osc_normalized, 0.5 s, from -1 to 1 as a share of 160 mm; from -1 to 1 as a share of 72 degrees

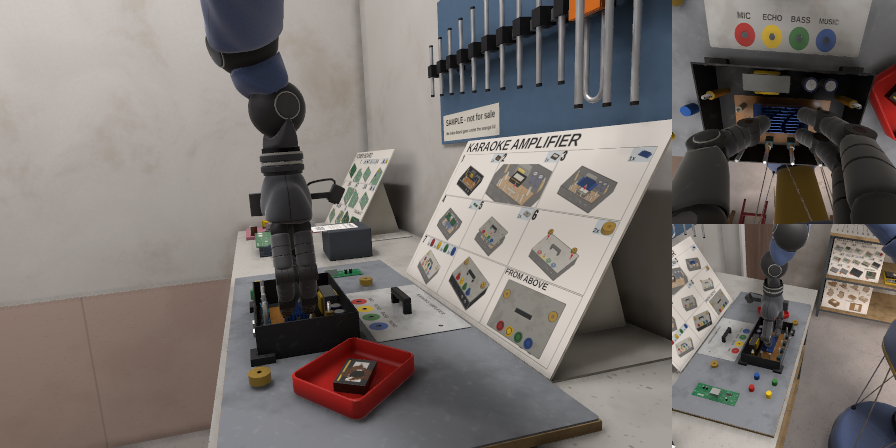R 621 -65 59, 0 1 -100, -27 -96 -1, 34, tips 0 -30 176, 15 27 178, -15 27 178. Base. Camera 419 -614 252, 45 88 -16, 88 -46 -7

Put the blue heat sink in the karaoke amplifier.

[0.006, 0.002, 0.005, 0.000, 0.000, 0.000, 0.48, 0.000, -0.142, 0.043, 0.000, 0.117, 0.028, 0.000, 0.122, 0.031, 0.000, 0.000, 0.000]
